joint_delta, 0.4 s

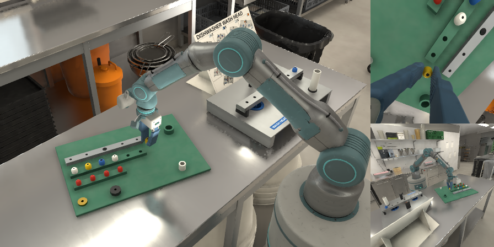R joints -36 50 81 -3 43 109, 576 394 69, 10 3 -99, 94 34 10, 20. Torso joints 278. Base. Camera -457 710 1041, 70 -32 -64, -42 -91 1

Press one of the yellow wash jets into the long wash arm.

R581428591509480413480 B500500500
